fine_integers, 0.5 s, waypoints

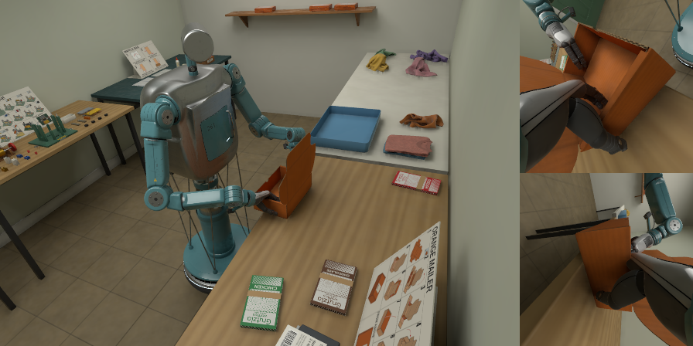R 455 -114 784, 63 14 -76, -5 99 13, 6, tips 16 38 123, 21 59 124, 5 59 125. L 475 110 786, 36 14 -92, 1 99 16, 75, tips 15 0 124, 20 -90 125, 4 -91 125. Base. Camera 978 -1041 1686, -44 71 -55, 87 48 -9
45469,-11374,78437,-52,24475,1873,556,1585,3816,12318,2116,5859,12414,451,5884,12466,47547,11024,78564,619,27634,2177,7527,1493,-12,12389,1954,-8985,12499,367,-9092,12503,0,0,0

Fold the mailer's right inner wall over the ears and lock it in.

47633,-13359,78719,-506,24107,1806,49,1833,6043,11327,2062,4547,11917,450,5096,12184,51379,8348,79202,822,27800,3031,7569,1529,-155,12399,2119,-9239,12521,369,-9114,12504,-1,-8,-2
